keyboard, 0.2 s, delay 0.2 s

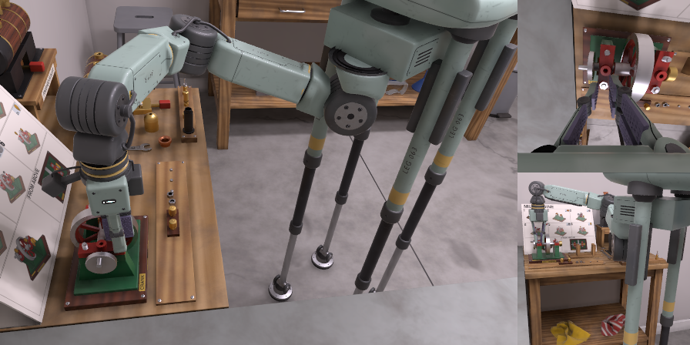R -176 549 455, 0 100 0, -27 0 96, 18. Base. Camera 666, 6 65 76, 100 -9 0

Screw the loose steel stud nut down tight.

> s2 e23 x8
